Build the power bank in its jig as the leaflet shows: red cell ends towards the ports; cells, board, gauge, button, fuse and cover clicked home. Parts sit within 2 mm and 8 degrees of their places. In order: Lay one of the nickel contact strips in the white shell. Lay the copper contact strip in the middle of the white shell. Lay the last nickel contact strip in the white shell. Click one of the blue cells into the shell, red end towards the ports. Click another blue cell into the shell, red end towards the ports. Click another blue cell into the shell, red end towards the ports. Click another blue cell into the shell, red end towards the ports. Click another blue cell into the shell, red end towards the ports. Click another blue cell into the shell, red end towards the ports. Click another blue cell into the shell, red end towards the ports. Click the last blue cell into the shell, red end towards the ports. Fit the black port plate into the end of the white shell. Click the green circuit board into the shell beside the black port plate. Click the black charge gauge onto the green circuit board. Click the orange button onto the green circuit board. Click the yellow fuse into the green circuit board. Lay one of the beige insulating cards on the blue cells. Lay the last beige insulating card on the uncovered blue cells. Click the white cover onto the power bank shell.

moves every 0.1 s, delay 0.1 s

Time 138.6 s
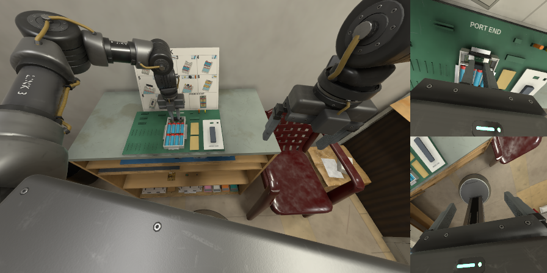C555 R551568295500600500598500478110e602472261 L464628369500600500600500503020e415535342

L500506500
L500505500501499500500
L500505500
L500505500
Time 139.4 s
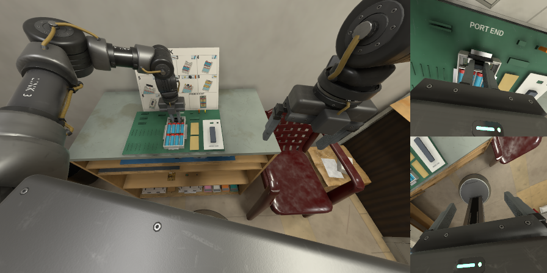C555 R551568295500600500598500478110e602472261 L464631370500600501600500504020e415538343

hold
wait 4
L500502500
L500505500
L500507500
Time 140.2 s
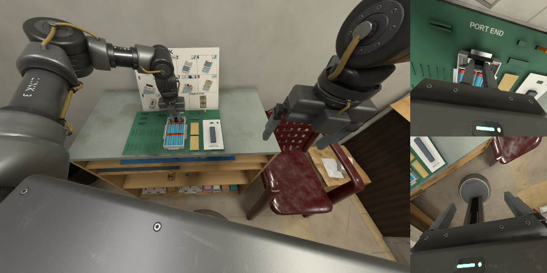C555 R551568295500600500598500478110e602472261 L464631370500600501600500504020e415538343

L500508500
L500509500
L500507500
L500504500
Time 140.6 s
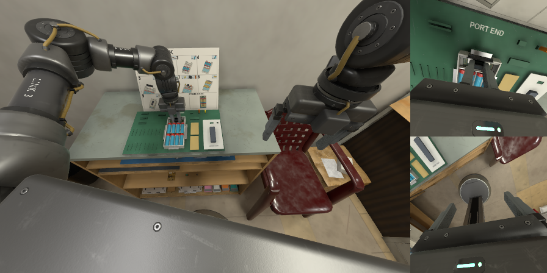C554 R551568295500600500598500478110e602472262 L464632370500600501600500504020e415538344

L500500500499500500500
hold
hold
hold
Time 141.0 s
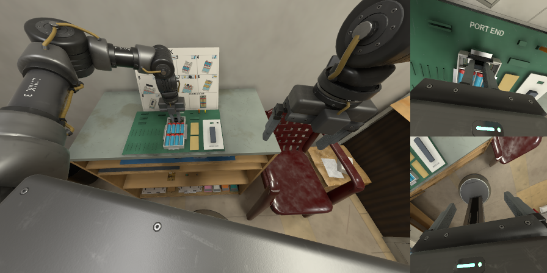C555 R551568295500600500598500478110e602472261 L464631369500600500600500504020e415538343

L500500500500500500510
L500500500500500500507
hold
hold
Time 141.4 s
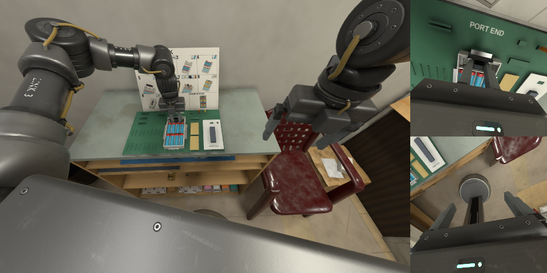C555 R551568295500600500598500478110e602472261 L464632369500600500600500504027e415538343

L500499500
L500494500
L500490500
L500487500
L500488499
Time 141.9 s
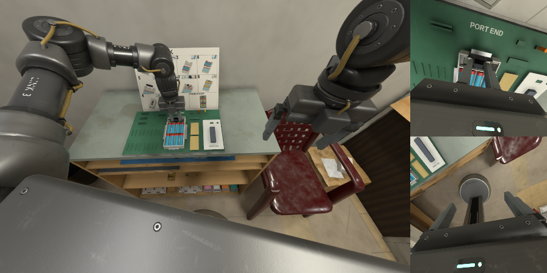C555 R551568295500600500598500478110e602472261 L464630370500600500600500504027e415537343

hold
L500496500
hold
hold
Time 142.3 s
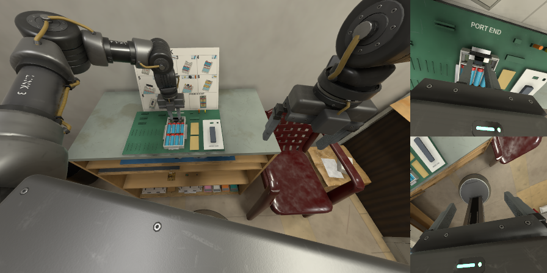C555 R551568295500600500598500478110e602472261 L464626370500600500600500504027e415535342

hold
L503499501500496500490
L507497503500490500500
L512496507500481500500e515497503
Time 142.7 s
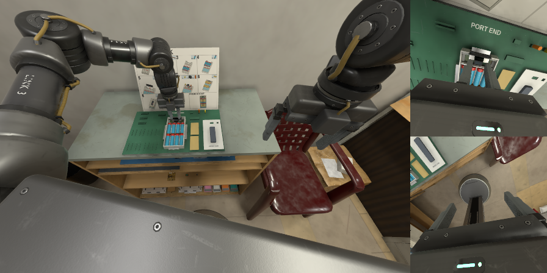C555 R551568295500600500598500478110e602472261 L465626370500600500600500506024e415535342

L517496510500474500500e520493503
L522496514500466500500e525495504
L526496516500460500500
L529497517500455500500e535502505
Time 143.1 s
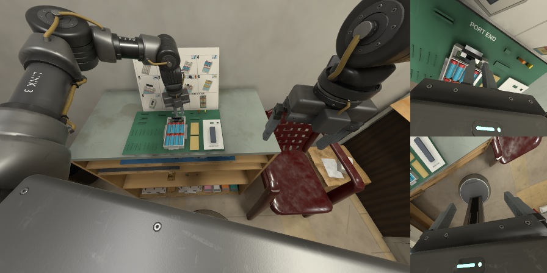C555 R551568295500600500598500478110e602472261 L472624374500600500590500544017e425534344

L530500518500452500500e537503504
L531500518501452500500e538506503
L530500518501453500500e538504501
L527500516500458500500e537506500
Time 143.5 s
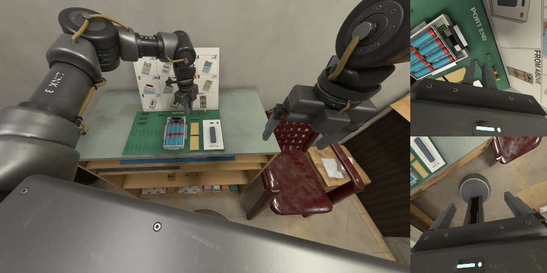C555 R551568295500600500598500478110e602472261 L484624381500600500547500589017e440535345

L522499514500464500500e532506499
L517500509500473500500e524506499
L512500507501481500500e518499498
L506500504501489500500
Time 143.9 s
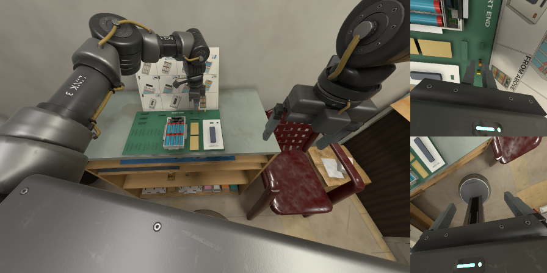C555 R551568295500600500598500478110e601472261 L492624386500600500503500600017e450537345

hold
hold
hold
hold
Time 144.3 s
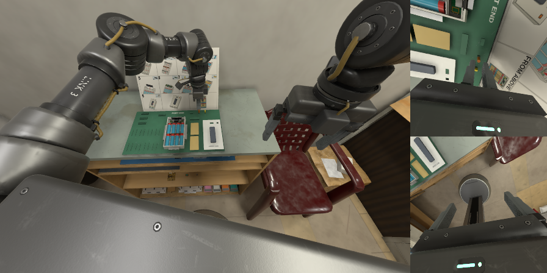C555 R551568295500600500598500478110e602472261 L493624386500600500496500600017e451537344

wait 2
L500502500
L500506500
L500510500
L500513500
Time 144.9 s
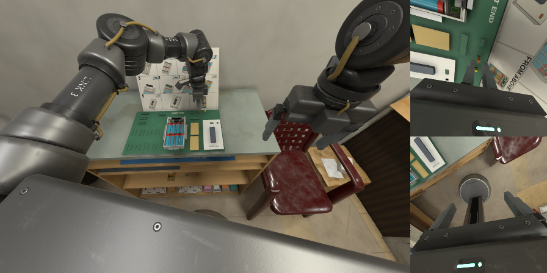C555 R551568295500600500598500478110e602472261 L493626387500600500497500600017e452538345

L500512500
L500509500
L500504500
hold
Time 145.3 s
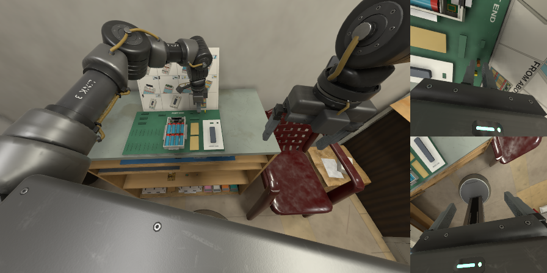C555 R551568295500600500598500478110e602472261 L493630387500600500497500600017e452540345

hold
hold
L499500500500500500483
hold
hold
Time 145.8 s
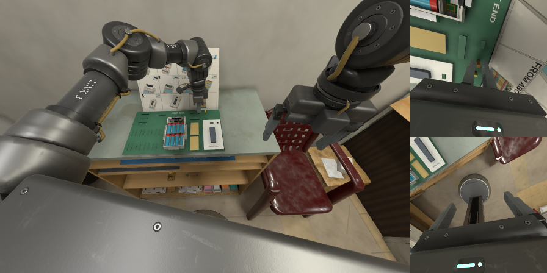C555 R551568295500600500598500478110e602472261 L493630387500600500497500600008e452541345

hold
hold
hold
L499497499
L498493497
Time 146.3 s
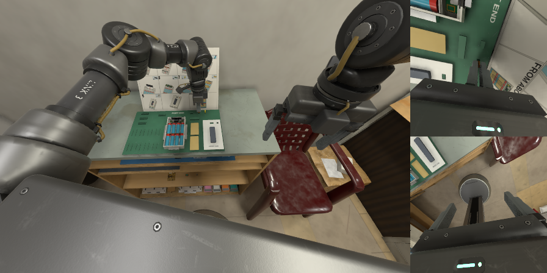C555 R551568295500600500598500478110e602472261 L493630387500600500497500600006e452541345

L493489494
L487488488
L479489481
L470491475
